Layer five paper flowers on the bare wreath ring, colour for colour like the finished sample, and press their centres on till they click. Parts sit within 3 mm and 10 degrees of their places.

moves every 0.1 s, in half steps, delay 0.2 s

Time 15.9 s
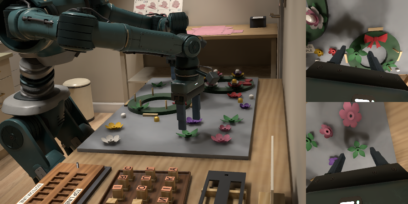C517 R522604525500600500446500416076e459531490 L518598616500600499446500416066e503555689

L500504500
hold
hold
hold
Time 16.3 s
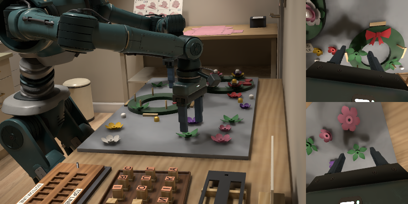C517 R522604524500600500446500416076e459531490 L517599616500600499444499417066e503556690

R498514503500502500500 L503504502
R496528505 L503506505
R498532503
R500524500500500500497 L500504503
R500514500500500500496 L500510500
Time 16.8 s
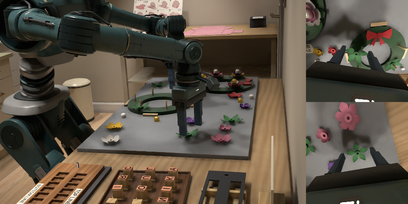C517 R522609525500600500446500416076e459533491 L518600617500600499444499417066e503556690

R500508500 L500518500
R500502500500500500497 L500530500
L500536500
R500500500500500500497 L500530500
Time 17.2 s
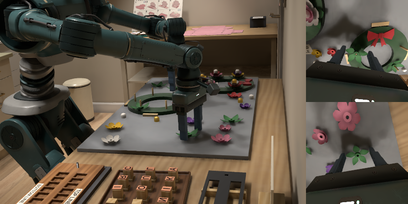C517 R522611525500600500446500416069e459534491 L518604617500600499444499417066e502557691

L500516500
hold
L500502500500500500509
hold
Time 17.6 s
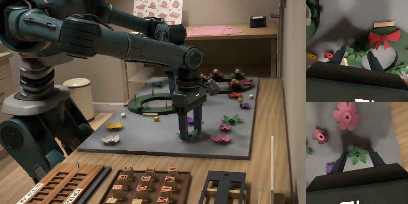C517 R522611525500600500446500416067e459534491 L518608617500600499444499417066e501559691

hold
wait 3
L500498500500498500500
L500494500500494500500
L501488498500488500500
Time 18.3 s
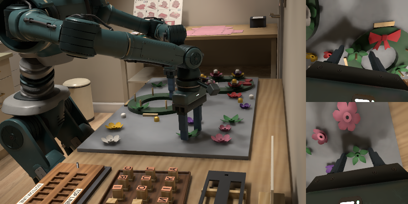C517 R522611525500600500446500416066e459534491 L518608617500600499444499417075e501559691

L506482499500476500500
R500496500 L511478499500466500497
R499482502 L525478497500462500500
R498466506 L539480495500460500496
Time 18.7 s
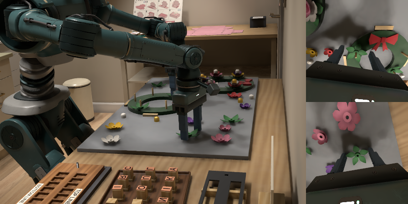C517 R522610525500600500446500416066e459534491 L519605617500600499458499409075e502558690

R494452523 L548488494500460500500
R490446545 L549494495500460500497
R483458573e517474514 L551498494500462500500
R477476591 L551500494501462498497e507504475
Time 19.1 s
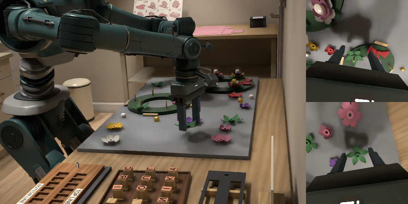C517 R520601530500600500446500416066e459530491 L528602616500600499486499401068e504557687

R474490599 L551502494501462498500
R475492600 L548504494500460500497
R474492601 L551500494500460500500
R474494601 L551500494500462500500
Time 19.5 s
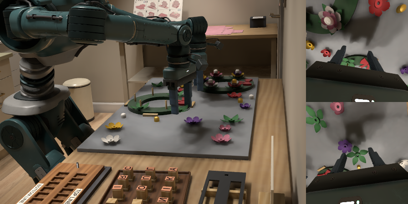C517 R516598549500600500446500416066e466528497 L538602614500600499514499401062e505557681

R475494600 L551500494500462500500
R475496597e540496556 L551502494500462500500
R479500585e533498551 L551502494501462498500
R483508568e527504544 L551502494501462498500
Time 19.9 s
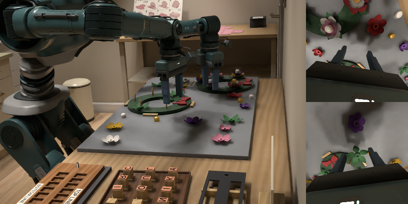C517 R511597568500600500446500416066e472528504 L548602613499600499538499408062e507556677

R489512540e516510525 L551502494500460497500
R496512518e507504513 L551500494498460499500
R499510504 L549504493500460500500
L549504493500462500500
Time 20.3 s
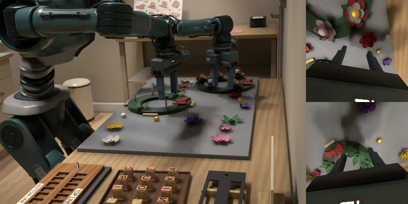C517 R508599580500600500446500416066e478528514 L560603612500600499566499424062e509554667

L535510494501462498500
L521512499501464498500
L510508500500476500500
L504502501
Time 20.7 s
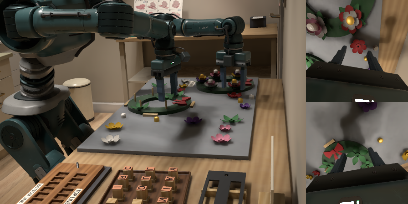C517 R508599580500600500446500416066e478528514 L567604610500600499582500443062e510552660

hold
hold
hold
hold
hold
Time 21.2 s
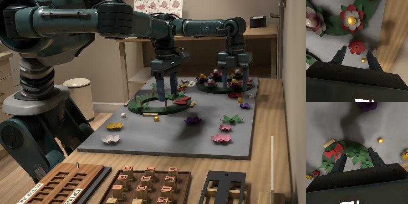C517 R508599580500600500446500416066e478528514 L568604611500600499586500449062e510552659

L499516502500502497500
R500502500 L499530502500504497500
R500510500 L499532502
R500520500 L502524501500502500497
R500530500 L500514500500502500496
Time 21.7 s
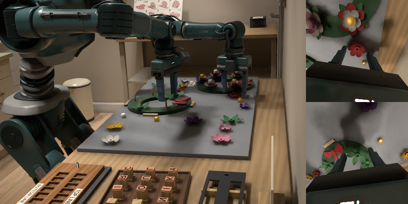C517 R508600580500600500446500416066e478529514 L568609611501600499585499447062e510554659

R500536500 L500506500
R500528500 L500502500500500500497
R499516502
hold
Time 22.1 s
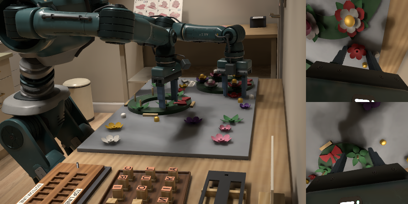C517 R508606580500600500446500416066e478531515 L568611611501600499584499446056e509554659

R500502500500500500509
hold
L500500500500500500497
L500500500500500500509
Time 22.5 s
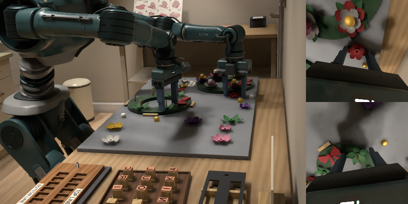C517 R508607580500600500446500416075e478532515 L568611611501600499585499447055e509554659

L500500500500500500497
hold
R500498500
R500488500
R498474499
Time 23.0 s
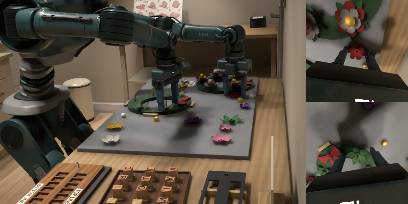C517 R508607580500600500446500416075e478532515 L568611611501600499585499447052e509554659

R493462489
R483456476
R464458452
R445466427 L500498500
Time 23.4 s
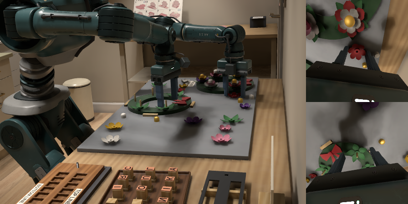C517 R507602579500600500446500416075e478530513 L568611611501600499585499447051e509554659

R435478411 L498482499
R432486409 L495464496500502500500
R432488409 L479450488500506500500
R432490409 L455448480500508500500
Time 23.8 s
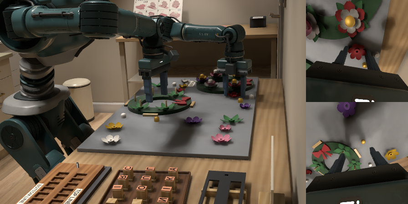C517 R495595563501600500446500416075e464525495 L568609611501600499585499447051e510553660

R432490409e396490429 L432460467500508500500e494514523
R432490409 L417480460500508500500
R432490409 L408494456500508500500
R435492411 L406496454502508501500
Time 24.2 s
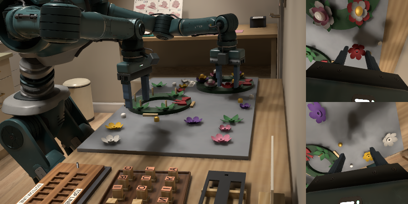C517 R481592545501600501446501416075e441524479 L557600606501600499581498442051e509555665

R449500429 L406496454502508501500e495512496
R466508453 L407496453499508502500e501500496
R484508478 L408498456499508502500e506486492
L408498456499510502500e507486485
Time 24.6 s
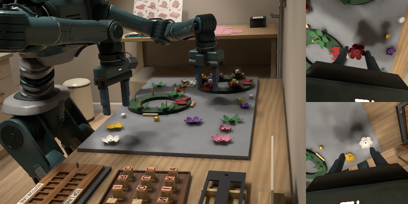C517 R469592529501600501446501416075e419526473 L537599596502600499578498437051e508558665

L407496453500510500500e507482478
R500500500 L409498454502508501500e505490468
L421498461500508503500
L438504469499508502500
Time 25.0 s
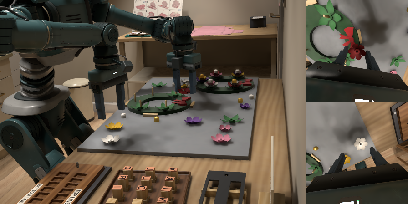C517 R468592527500600500446500416075e418526473 L518598587501600499574499432051e509554660

L461508482499506502500
L480510490500504500500
hold
L498502499
